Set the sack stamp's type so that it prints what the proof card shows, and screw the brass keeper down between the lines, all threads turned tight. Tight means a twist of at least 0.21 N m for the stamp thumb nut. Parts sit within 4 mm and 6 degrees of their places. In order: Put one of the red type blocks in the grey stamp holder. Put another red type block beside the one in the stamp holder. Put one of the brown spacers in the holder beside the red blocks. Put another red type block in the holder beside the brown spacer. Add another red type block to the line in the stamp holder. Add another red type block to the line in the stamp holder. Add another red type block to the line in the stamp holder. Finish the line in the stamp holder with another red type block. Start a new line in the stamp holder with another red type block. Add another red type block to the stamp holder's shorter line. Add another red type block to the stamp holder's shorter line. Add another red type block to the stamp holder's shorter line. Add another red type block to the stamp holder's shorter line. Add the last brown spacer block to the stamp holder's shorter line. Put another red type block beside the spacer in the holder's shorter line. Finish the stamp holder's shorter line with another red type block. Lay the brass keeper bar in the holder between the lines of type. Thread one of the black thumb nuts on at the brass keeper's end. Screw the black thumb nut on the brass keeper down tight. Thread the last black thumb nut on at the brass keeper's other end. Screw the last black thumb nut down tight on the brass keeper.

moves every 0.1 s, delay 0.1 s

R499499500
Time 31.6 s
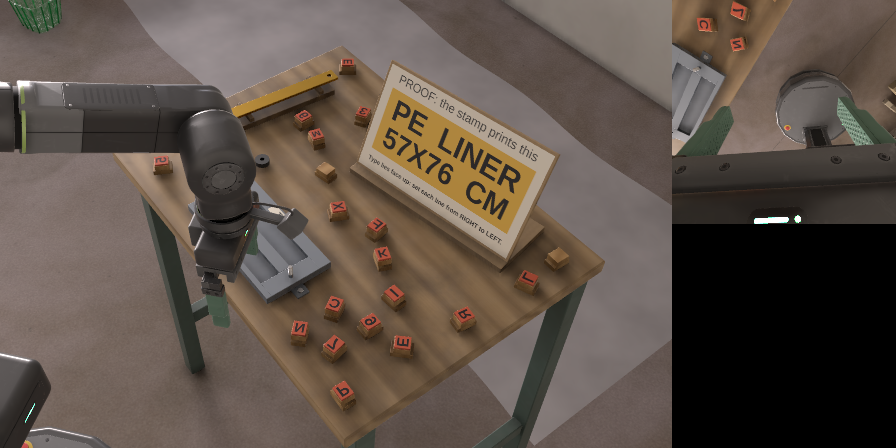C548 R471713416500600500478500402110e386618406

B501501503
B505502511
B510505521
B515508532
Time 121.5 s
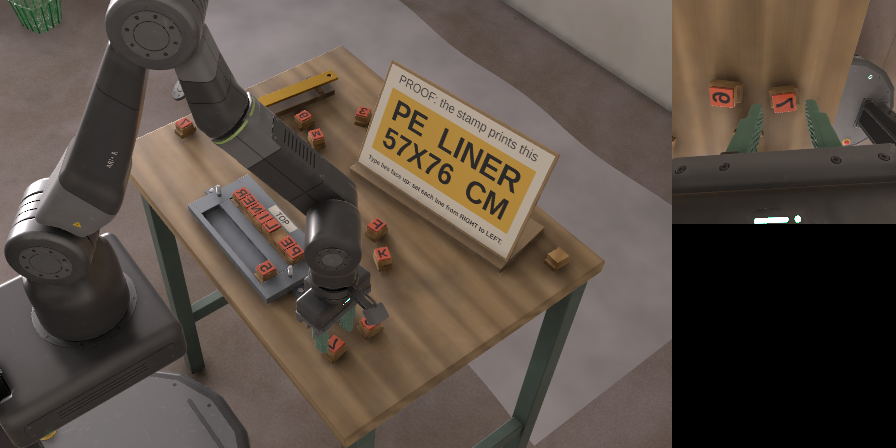C548 R503763430500600500432500427044e455627446

hold
hold
hold
R499505500500499500500
R500511499500498500500
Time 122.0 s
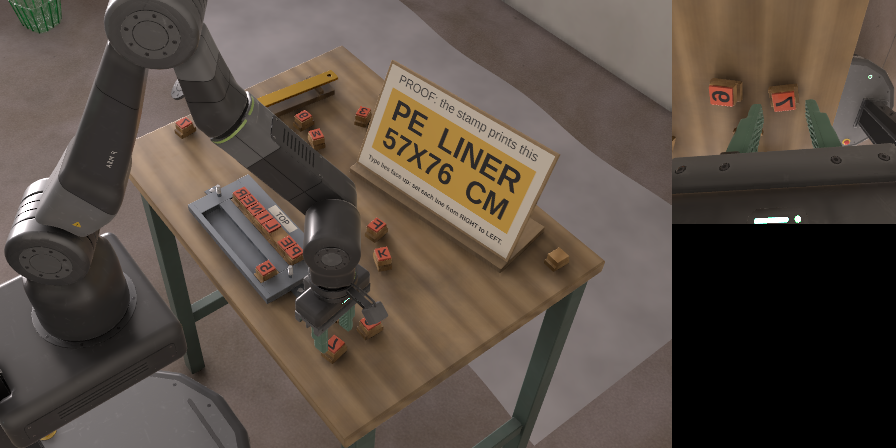C548 R502764430500600500433500426044e455627446

R500513499500498500500
R500513500500498500500
R499510501
R499506501
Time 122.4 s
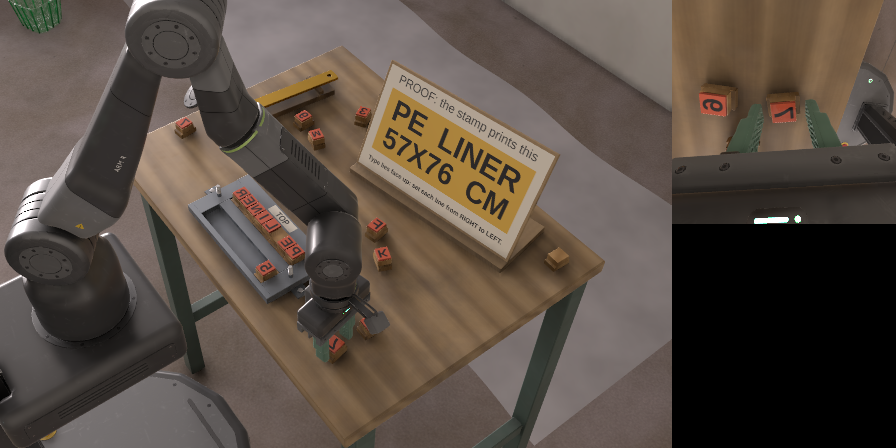C548 R503770429500600500435500424044e460630446

R499502500
hold
R499499500500500500469
hold
hold
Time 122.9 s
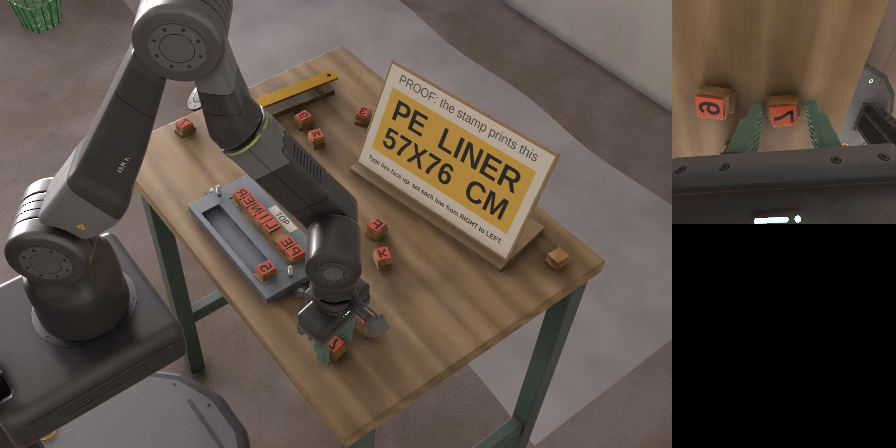C548 R502770429500600500435500424044e461631446

hold
hold
hold
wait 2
R499488501
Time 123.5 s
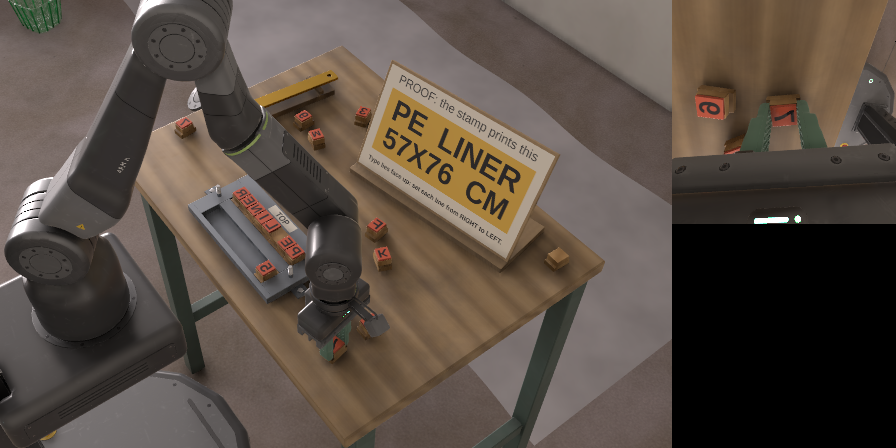C548 R502770429500600500435500424026e461631446

R499477501500499499500
R496472504500493499500
R493473508500485500500
R488481514500473499500
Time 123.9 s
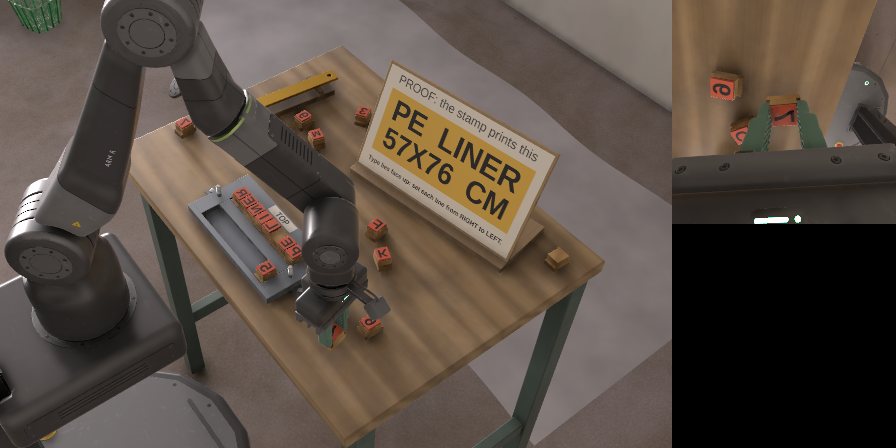C548 R501759431501600500444501417026e450625447

R484490520501462499500
R482496524501455498500
R481499525500452498500
R480500525500451498500
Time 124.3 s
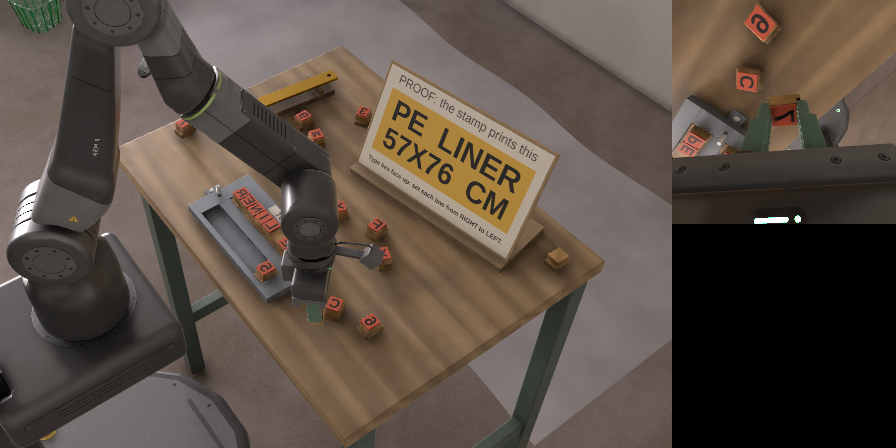C548 R493757441503600502506502400026e442621451

R480499525500451497500
R480499524500451497500
R481499525499451497500
R481500525499451497500
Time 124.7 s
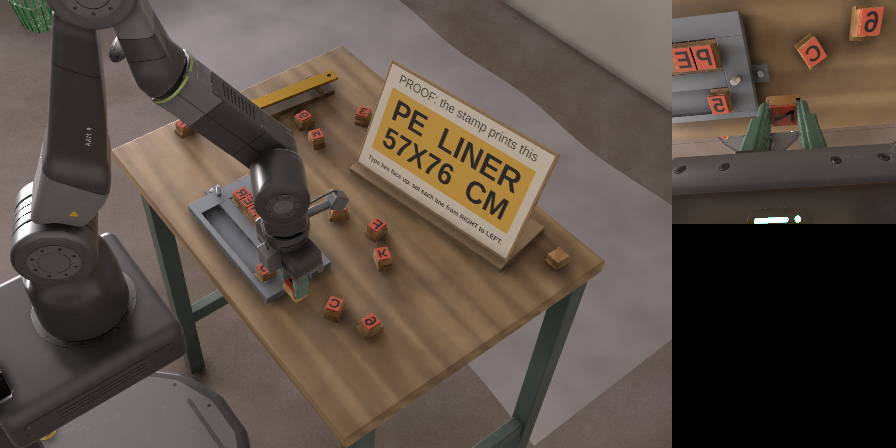C548 R485757452505600504573499432026e435619455

R480500525499451496500
R480500524498452496500
R481499524498452496500
R482499524498454496500
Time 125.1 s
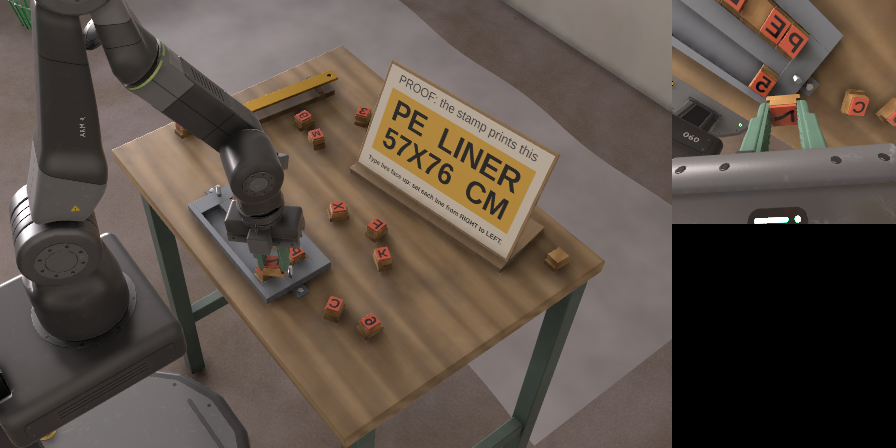C548 R476757463508600505600492501026e428617458

R483500522498457496500
R486502518498464497500
R489504513498473498500
R493507508499484499500
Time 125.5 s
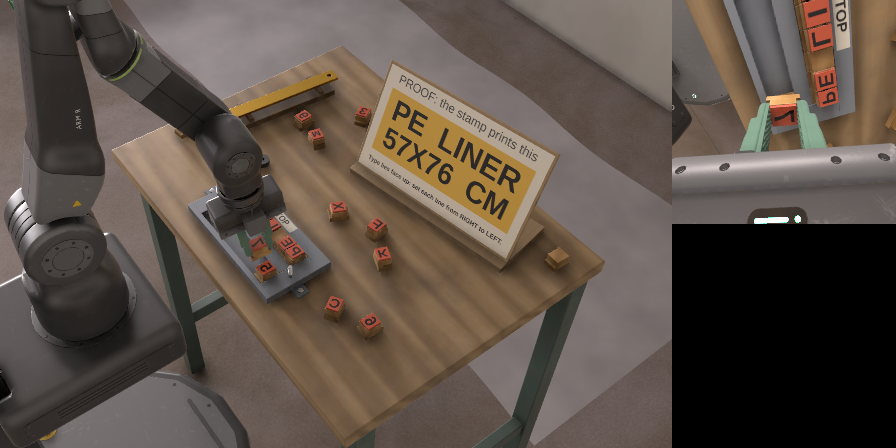C548 R470758471509599506584489553026e424616461

R497508504500492499500
R499505501
hold
R499500500
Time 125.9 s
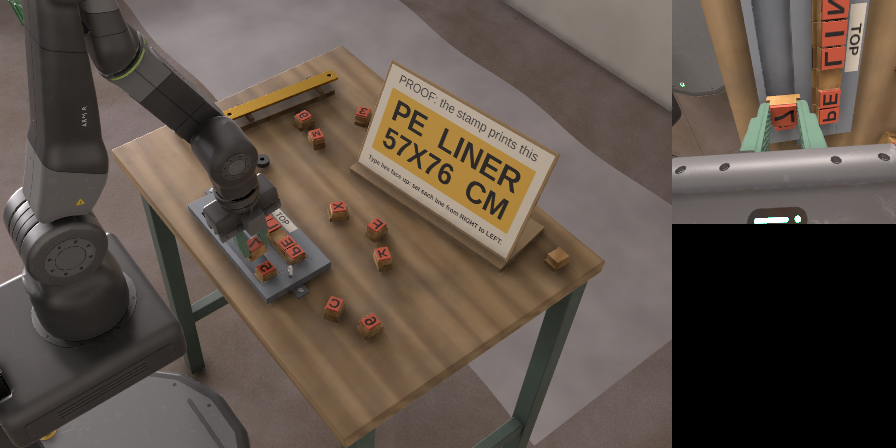C548 R469760472509599507580488559026e426617463

hold
R500501500
R500507500
R500513500
R501514498
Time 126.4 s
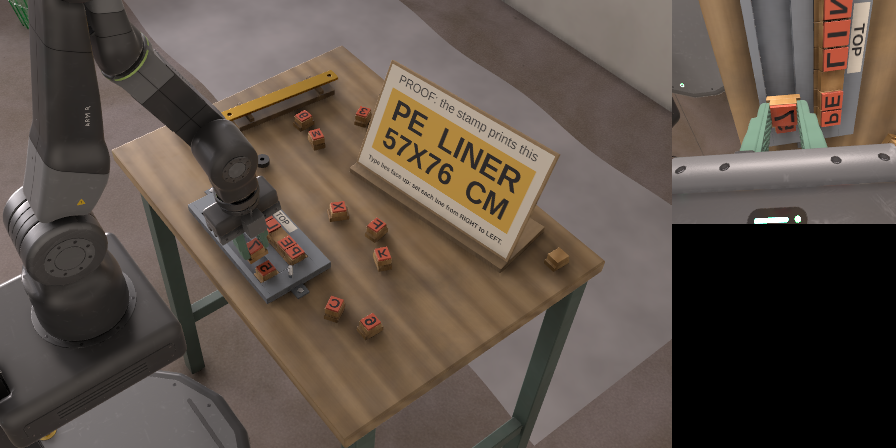C548 R469763472509599507580488559026e430619466

R502511496
R501506496
R499504498500500501500
R500505500497500505500
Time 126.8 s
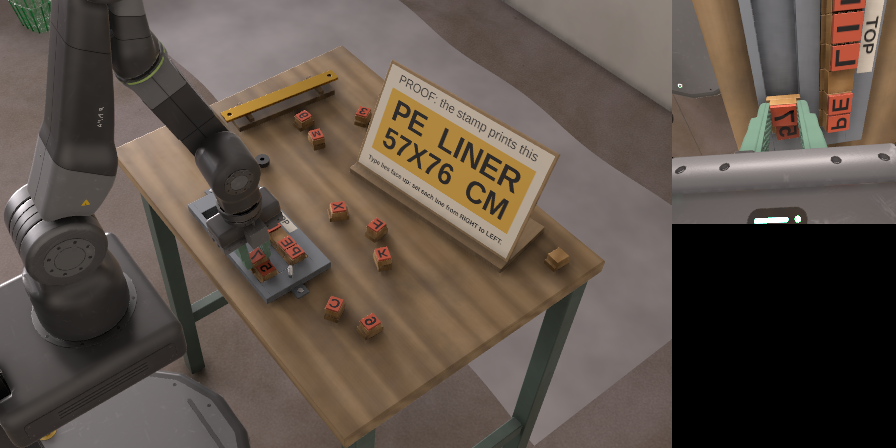C548 R470767471509599507580489559026e435621468

R501507500493500509500
R500505500495500507500
R500501500
R500499500500500500500
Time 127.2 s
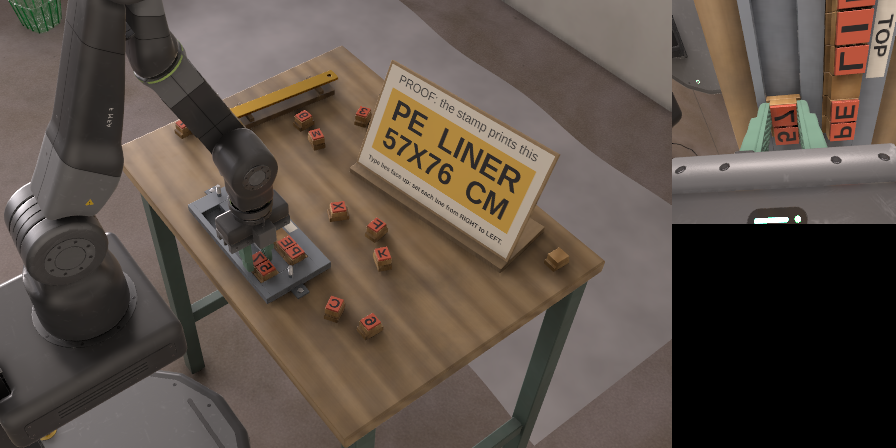C548 R470769471500600500580500560026e440623471

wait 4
R499500500
hold
R500500499
R500500499
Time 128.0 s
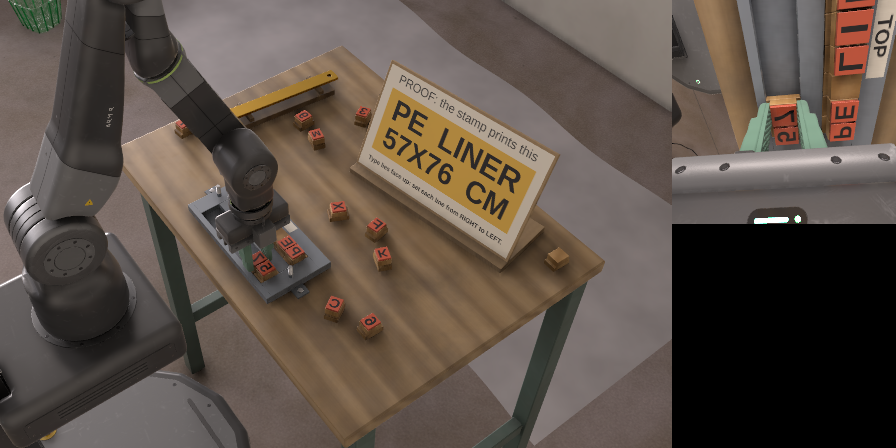C548 R470769471500600500580500560026e440623471

hold
hold
R500500500500500500518
hold
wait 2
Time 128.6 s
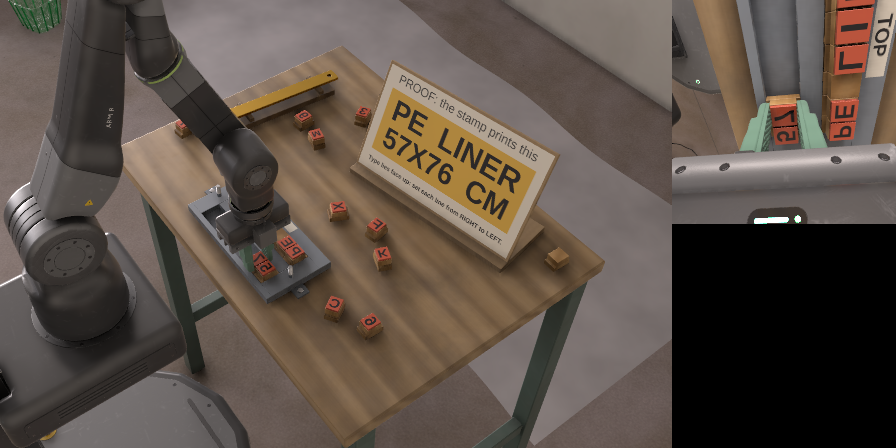C548 R470769471500600500580500560036e440623471

R499500500
hold
R500494500
R501485501
R506481506500502500500
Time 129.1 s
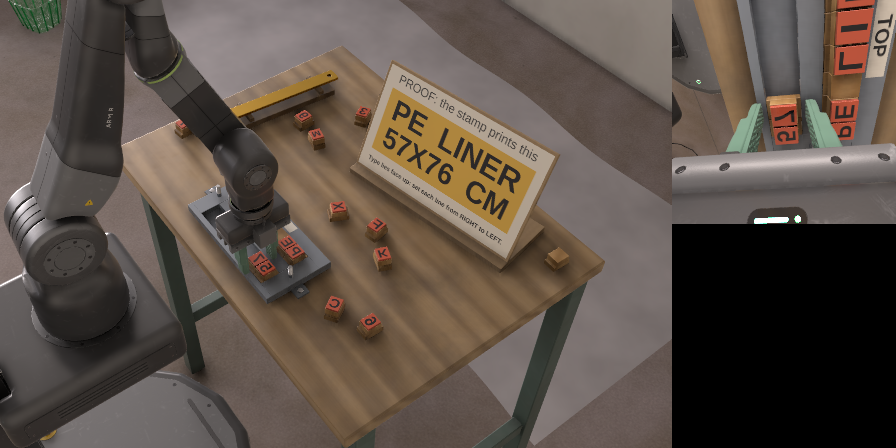C548 R470767471500600500580500560044e436621469

R517482515500506500500
R530488526500511500500
R540494536500515500500
R545499541500516500500
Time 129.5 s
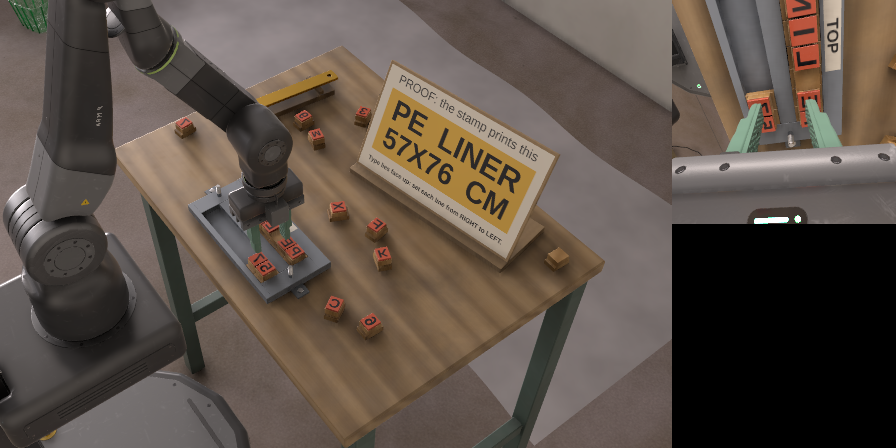C548 R480760480500600500587500549044e437622471

R546500541500516500500
R540501536500515500500
R532502529500512500500
R523504520500508500500
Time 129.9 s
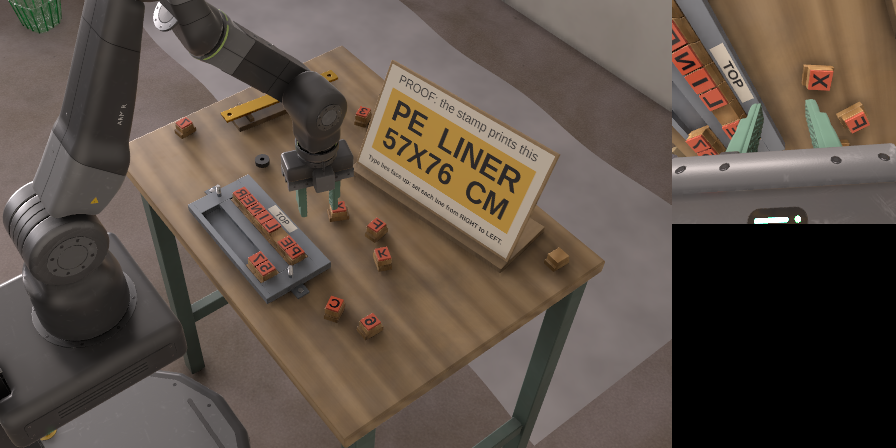C548 R499761497499600499596501527044e447629480

R513506511501505499500
R505505505501502499500
hold
hold
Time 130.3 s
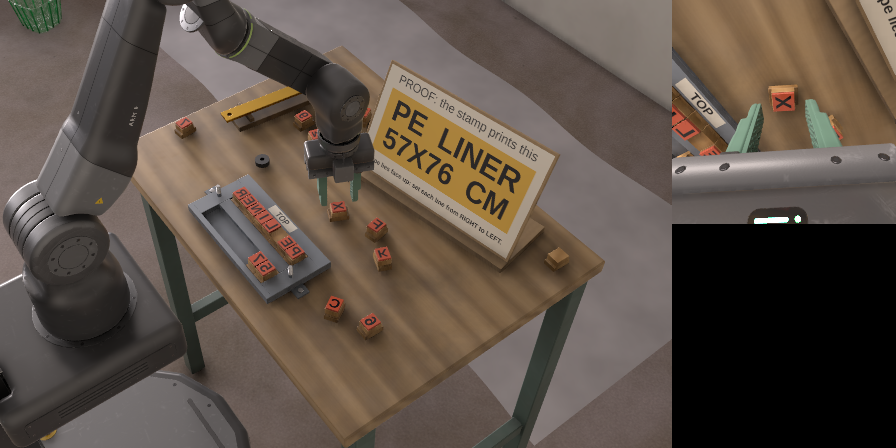C548 R504763502500600500598500521044e450631483

R499500499
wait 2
R499505499500501500500
R498510499500502500500
R499513500500502500500
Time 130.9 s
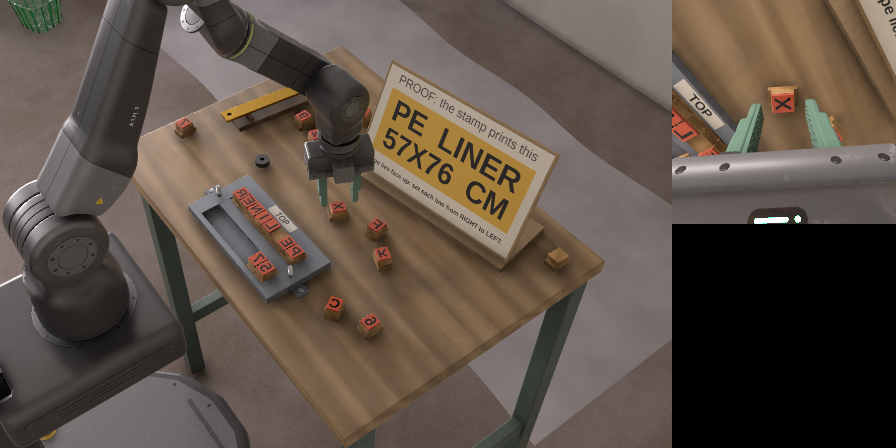C548 R504765501500600500598500520044e452633484

R499513500
R499510499
R499505499
hold
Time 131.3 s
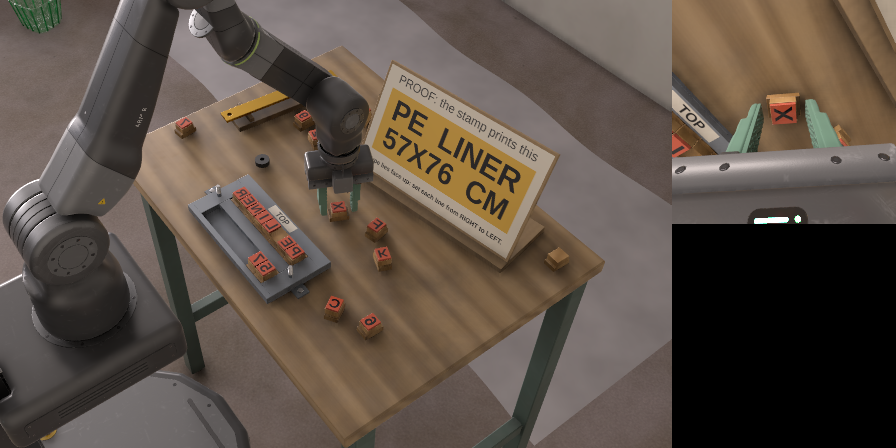C548 R504770502500600500598500519044e454635485

R499500500
R499500500500500500469
hold
hold
hold
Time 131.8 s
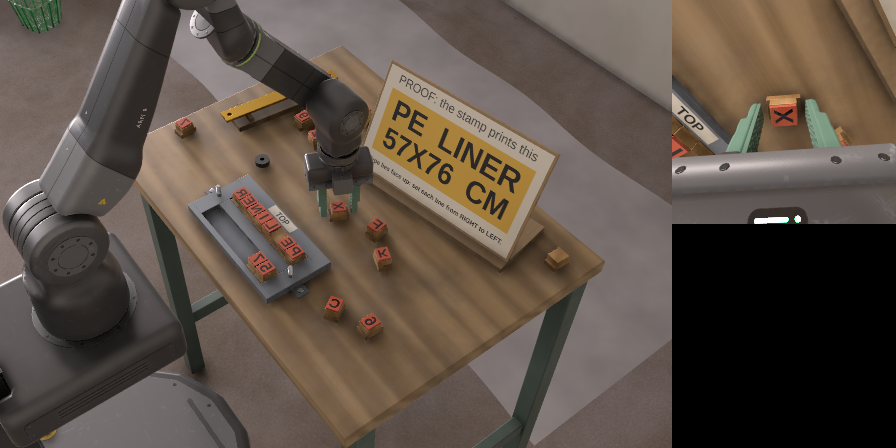C548 R504770502499600500598501519040e454635486

hold
hold
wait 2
R500489500
R499479499500501500500
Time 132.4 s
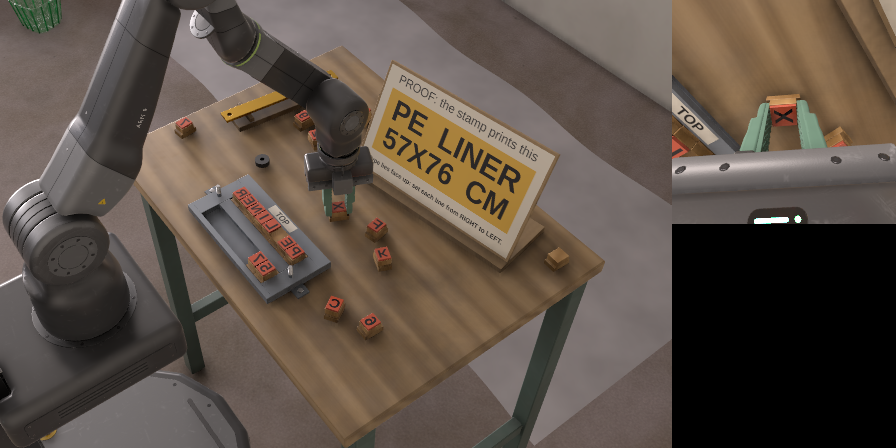C548 R504770502499600500598501519026e453634485

R496473497500506499500
R493473496500513499500
R487480493501524500500
R482489489501534500500
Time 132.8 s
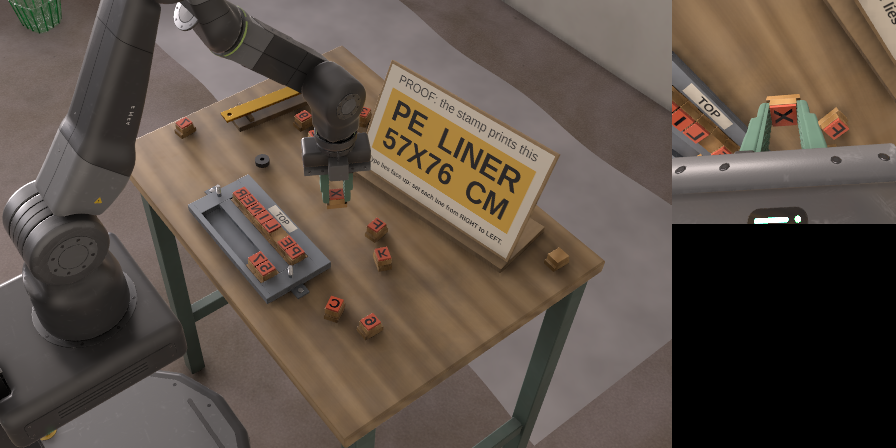C548 R502759500501600500600499504026e445628479

R479495486502541499500
R477498485502544499500
R477499485502545499500
R477499486502546500500
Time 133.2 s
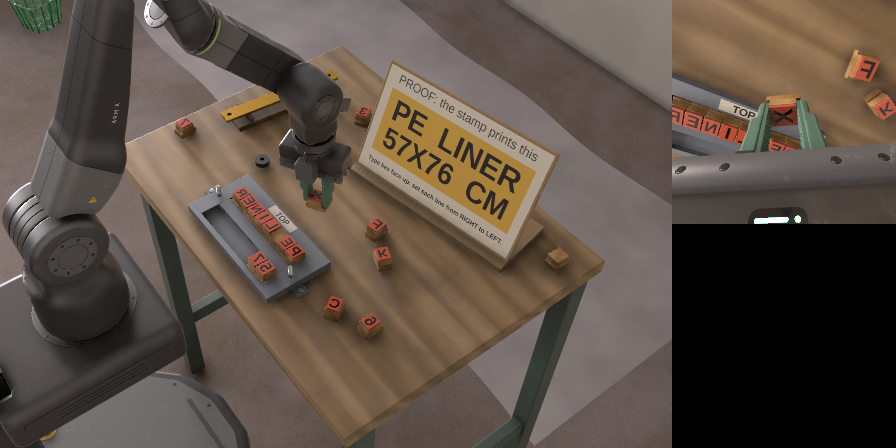C548 R492757494503600502583499444026e438623474

R476499486503546500500
R476500485503546500500
R477500485503546500500
R477499485504546500500
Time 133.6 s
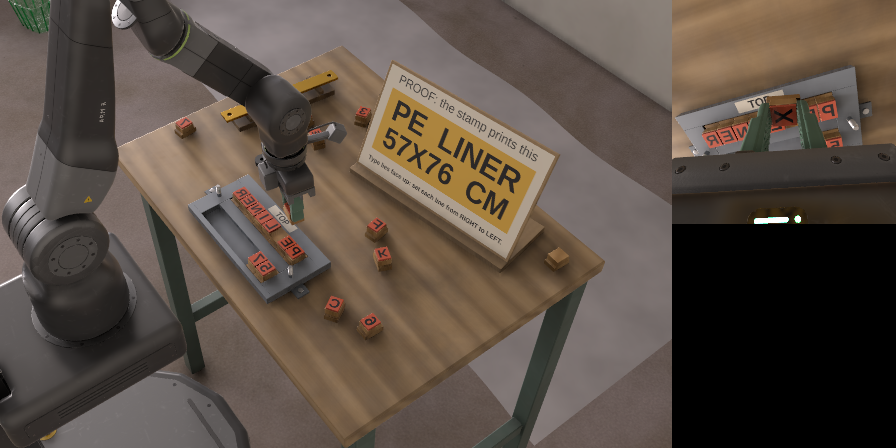C548 R482757488505600504526502404026e432620470

R477499485505546501500
R477500485505546501500
R478500486504543501500
R480500488504539501500
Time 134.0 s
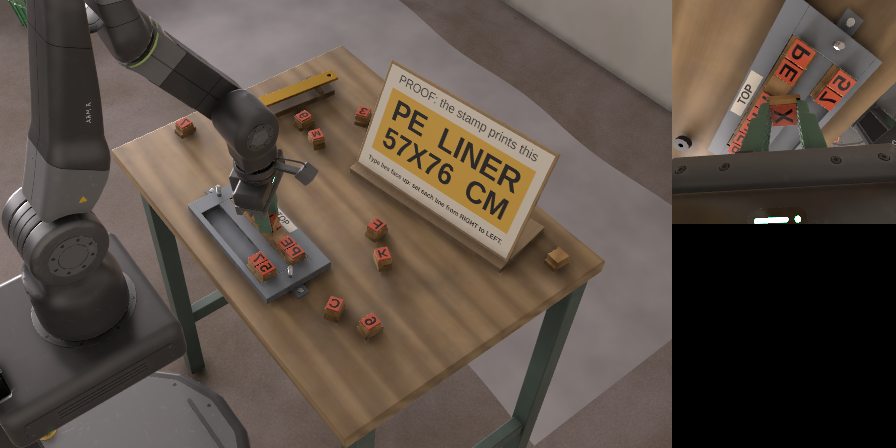C548 R472757481508599506458509410026e424617465

R484502490503532501500
R488505492503524501500
R493507496502515501500
R496508498501508500500
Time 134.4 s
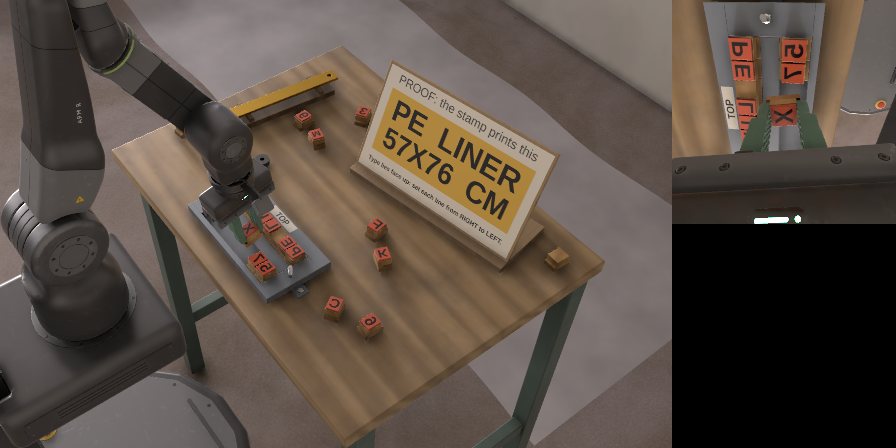C548 R466759477509599508423512437026e423617464

R499505499500503500500
hold
hold
hold
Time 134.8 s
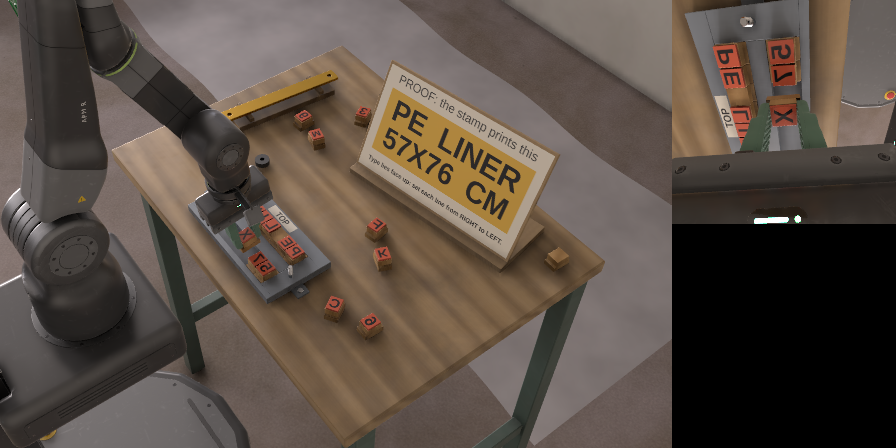C548 R465760476510599507420512441026e424617465

R500507500
R500513499
R501514498
R502511496
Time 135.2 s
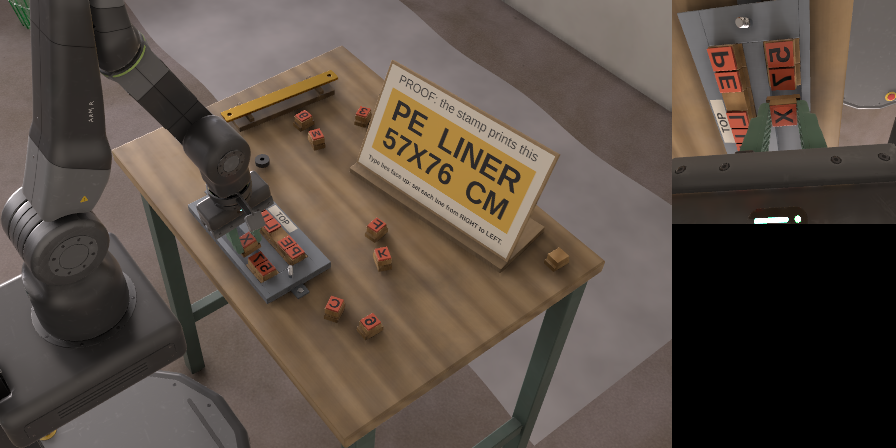C548 R466765476510599507421512440026e430619469

R501507496
R499504497499500500500
R499505499496500505500
R500507501493500509500
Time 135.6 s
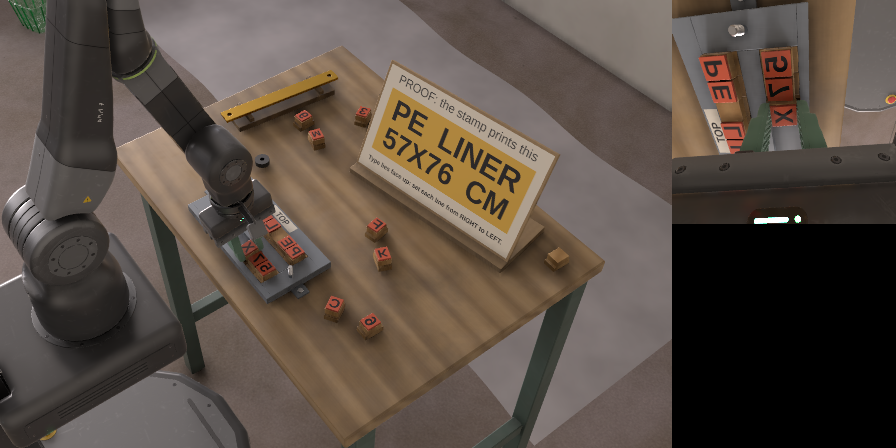C548 R466767475507600505420508440026e434621472

R500505500495500507500
R500501500
R500499500500500500500
hold
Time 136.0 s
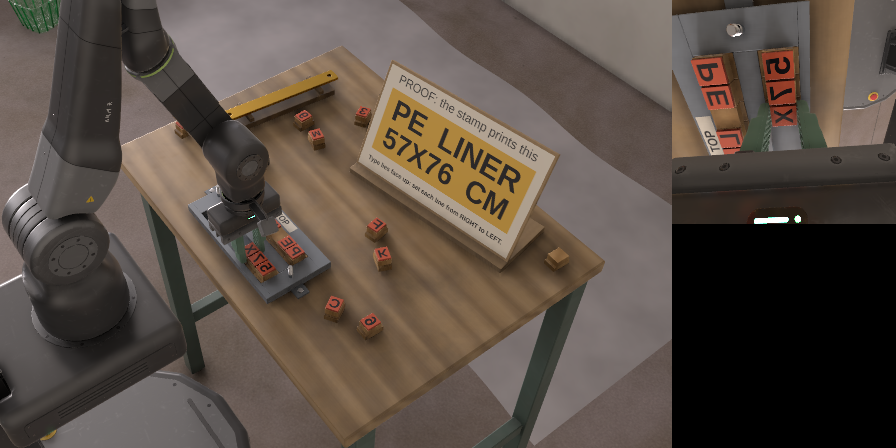C548 R466769475500600500420500440026e437622474

hold
R500500499500500500518
hold
hold
hold
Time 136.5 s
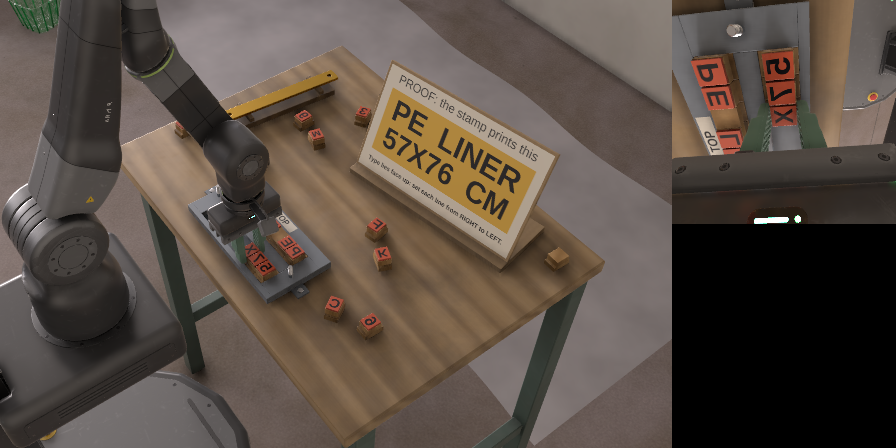C548 R466769475500600500420500440040e437622474

R499498500
R499490501
R498482504
R492481515500499500500
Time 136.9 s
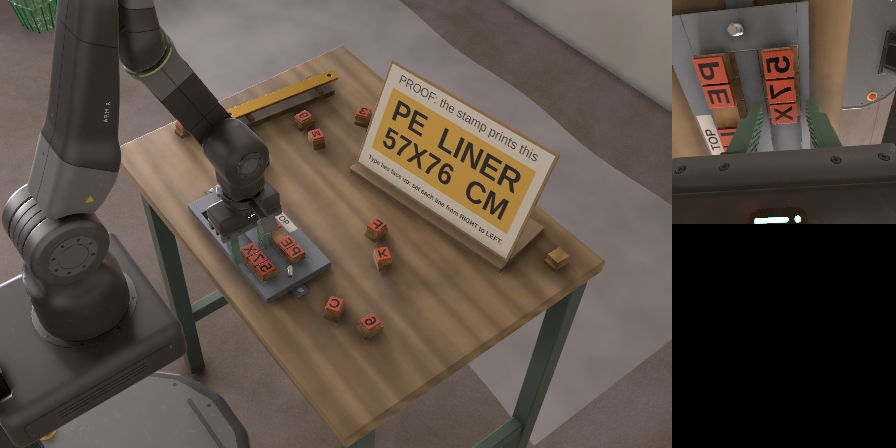C548 R466766476500600500420500440044e432620471

R486485529500498500500
R480491544500497500500
R476496554500497500500
R474500558500496500500
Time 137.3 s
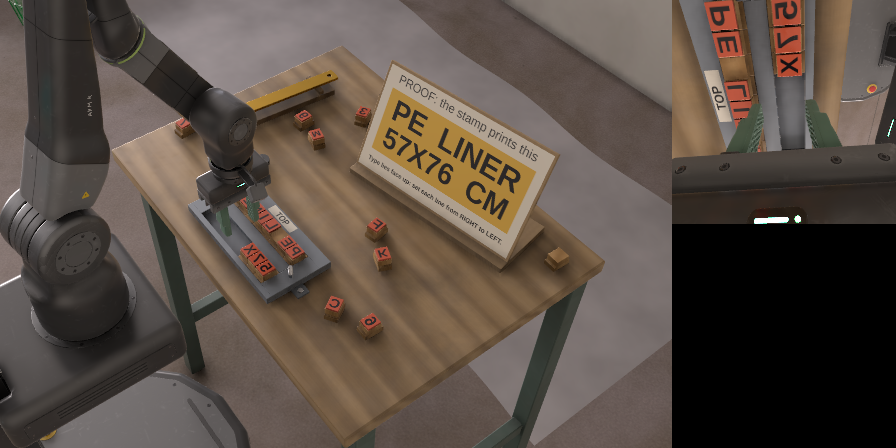C548 R459760491501600500422500437044e422619474

R473501559501496501500
R472500559501496501500
R473500559501496501500
R473500559501496501500
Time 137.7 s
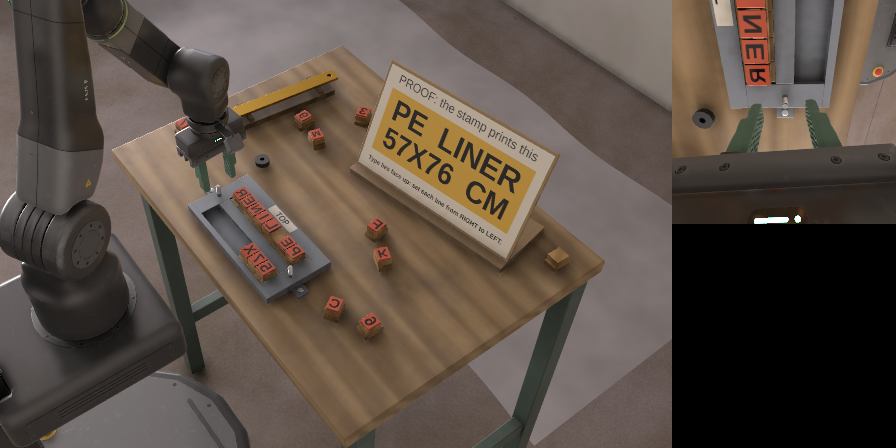C548 R447760517501600499426500433044e416621486

R473500559501497500500
R474500557501497500500
R476501554501496501500
R480502546501497501500
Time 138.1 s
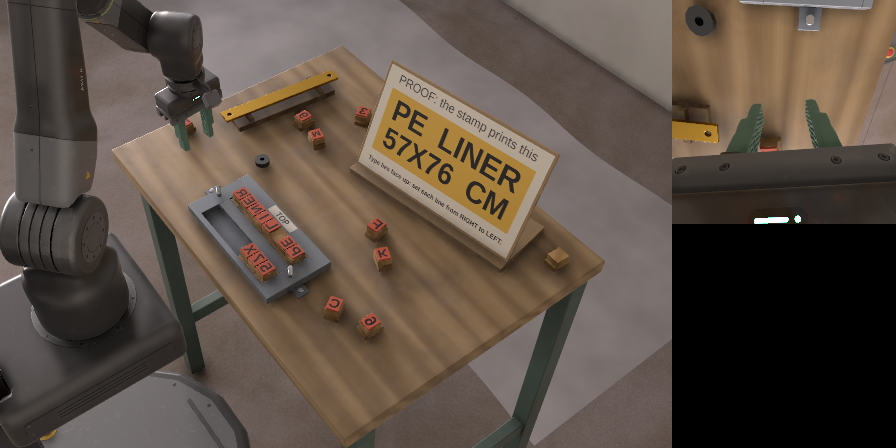C548 R435760542501600500430500429044e410626498

R484503535500498500500
R490505522500498500500
R495506511
R498504504
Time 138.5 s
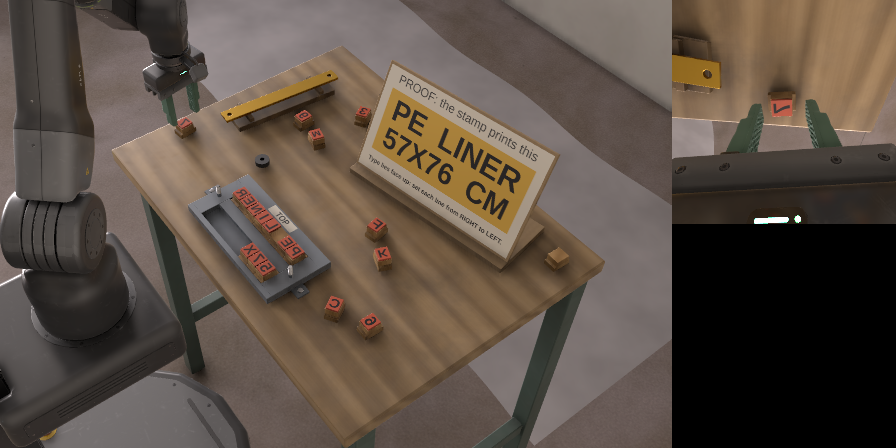C548 R428762556501600499432500426044e407630505

hold
hold
hold
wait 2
R501499498
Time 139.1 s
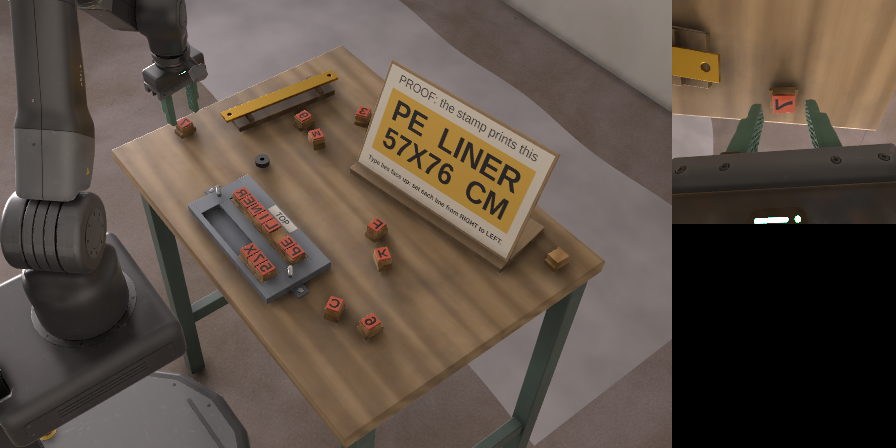C548 R428763557500600500432500426044e407630505

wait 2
R500499499
hold
R500500499
R500505499501502500500
R499510499501505500500
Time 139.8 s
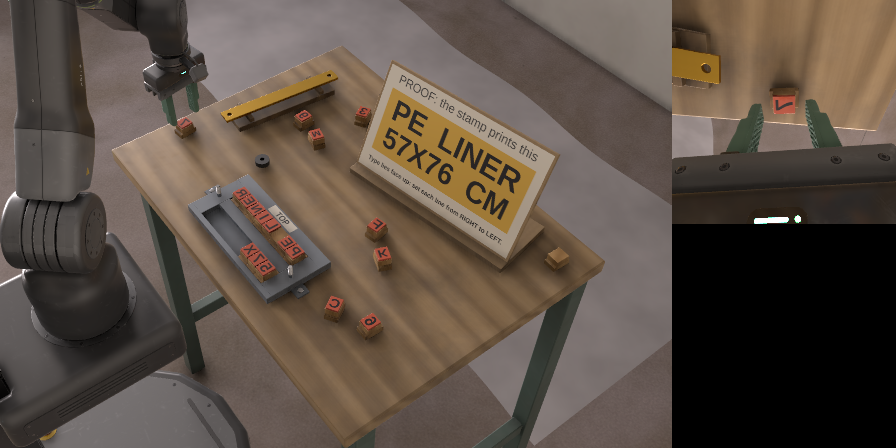C548 R428763556500600500432500427044e407631506

R499513500500504500500
R500513500500502500500
R500510499
R500505499
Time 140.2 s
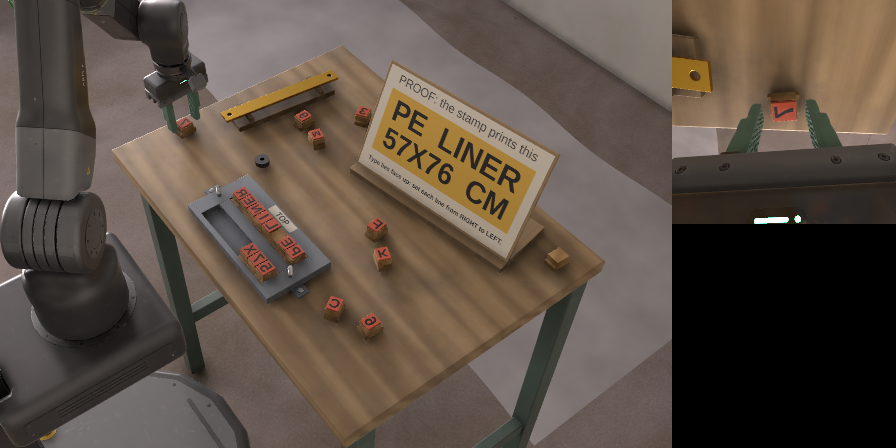C548 R428769557500600500428500430044e407633510

R500502499
hold
hold
R500499499500500500469
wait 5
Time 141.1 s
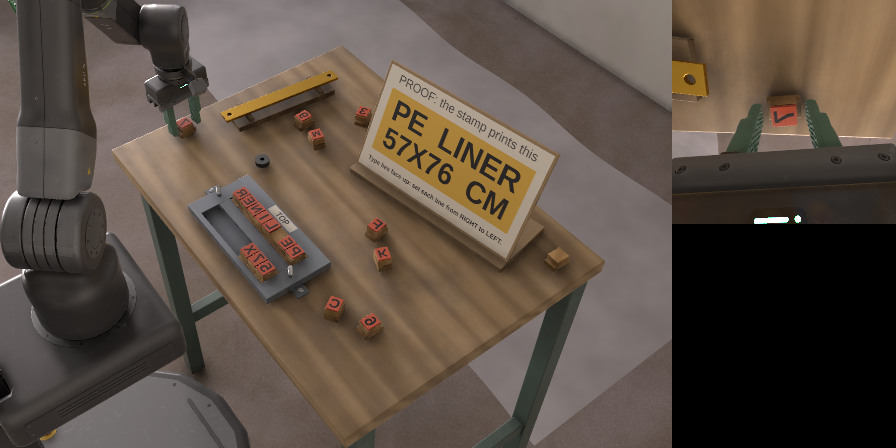C548 R428770557500600500428500430044e407634510

hold
hold
hold
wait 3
R500489499
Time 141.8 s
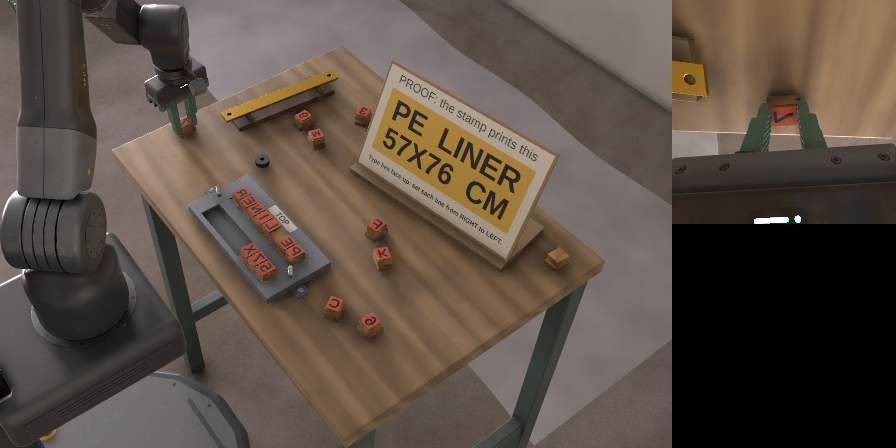C548 R428770557500600500428500430026e407634510

R500477497
R504472490500501500500
R508473480
R515481465501502499500
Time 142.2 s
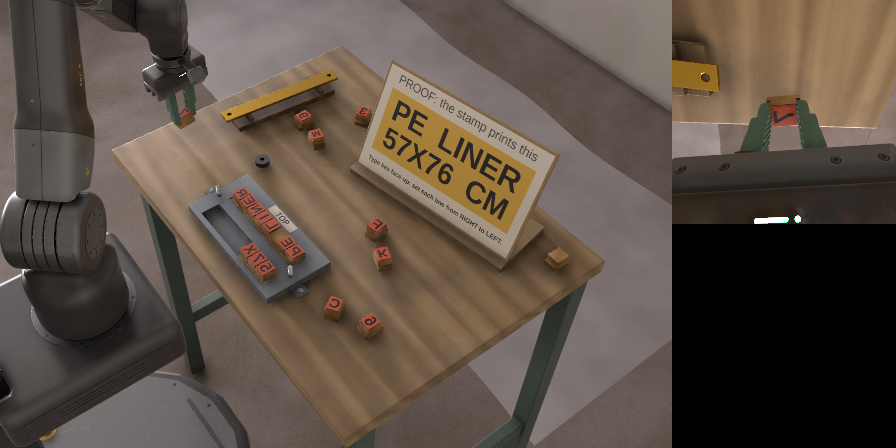C548 R430759552500600500428500431026e408627500

R521490451502503498500
R524495444502502498500
R525498441501502498500
R525500441501503497500
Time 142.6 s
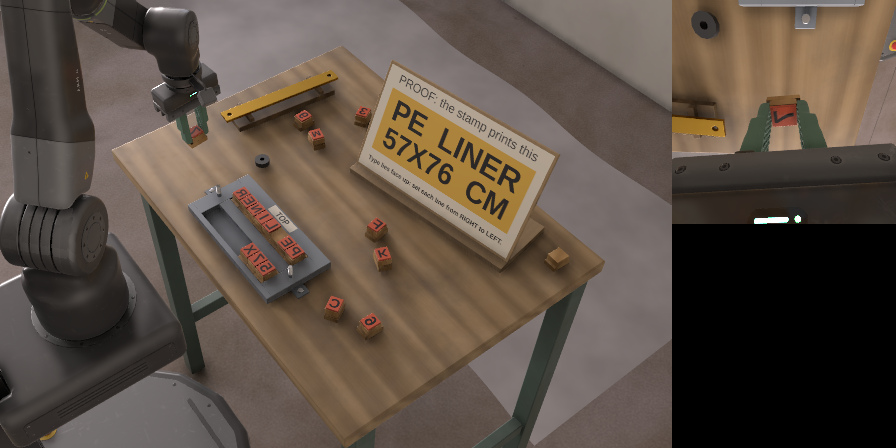C548 R439757533503600503426504433026e410622489

R525500441501503497500
R525499441501503497500
R526500441501503498500
R525500443501503498500
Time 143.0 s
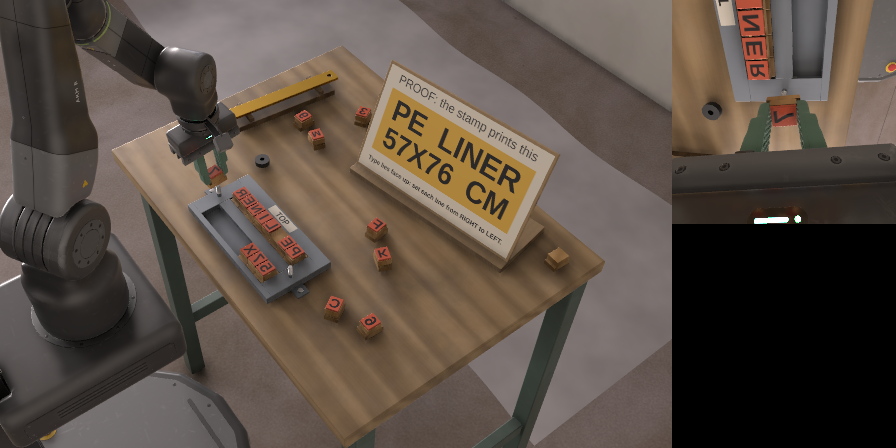C548 R452757503506600506422508437026e415617472

R523500446501503497500
R519502455
R516504465500501498500
R511507478500501499500
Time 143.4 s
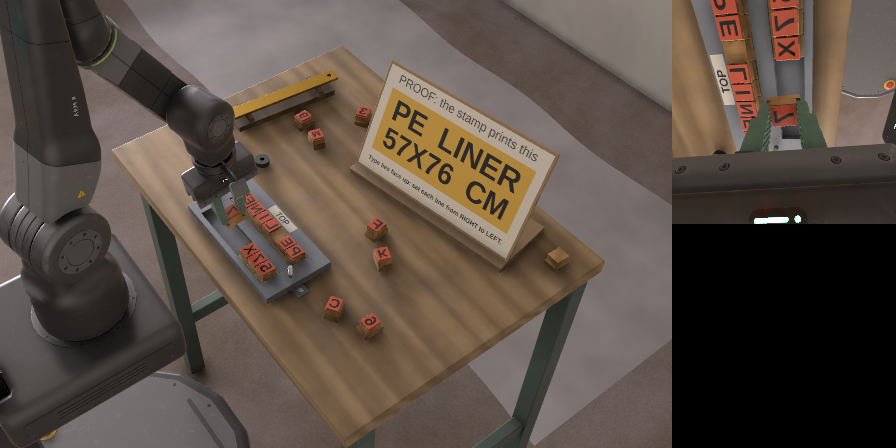C548 R461758483509599507421512440026e419616464

R505508489
R502505496
hold
hold
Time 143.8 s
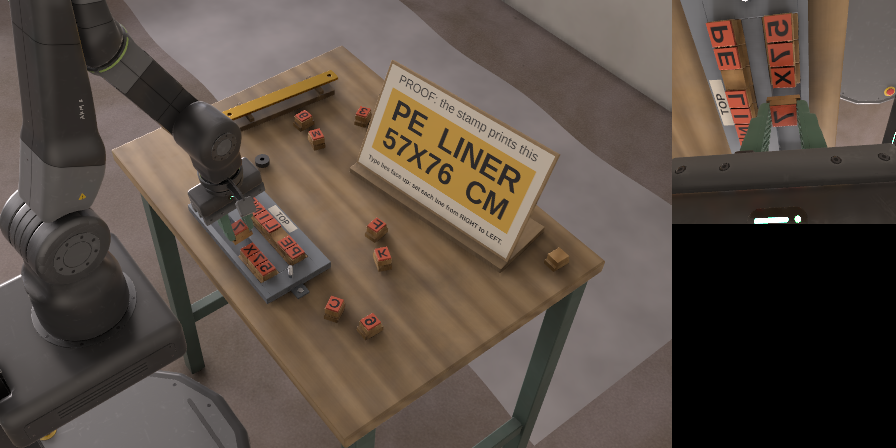C548 R462760480510599507421512440026e422617466

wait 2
R500500501
R500500502
hold
R499500500
hold
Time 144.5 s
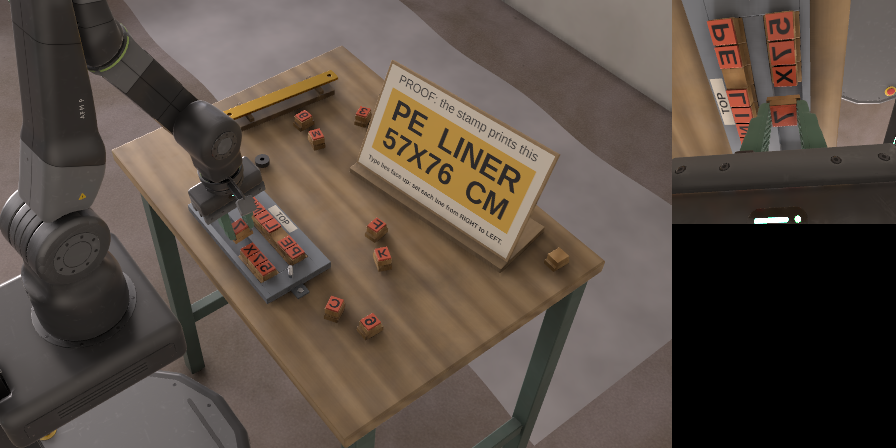C548 R462760481510599507421512440026e422617466

hold
R500507500
R500513499
R501514498
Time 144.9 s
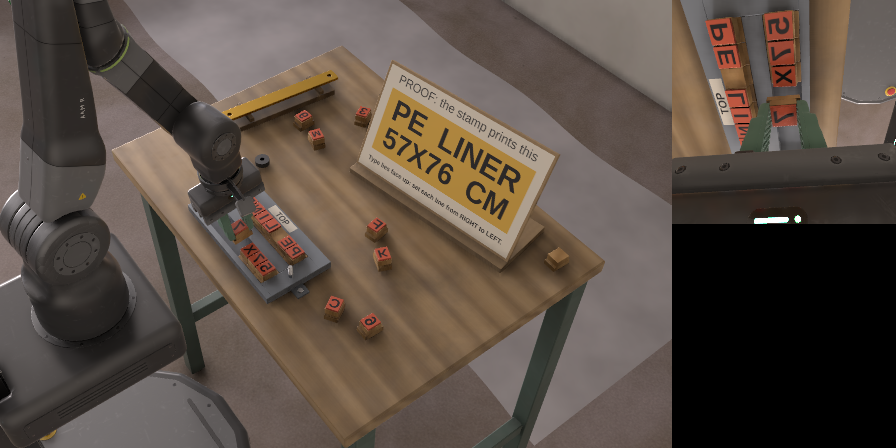C548 R462762481509599507421512440026e425618469

R502511496
R501507496
R500504498499501500500
R500505500496500505500
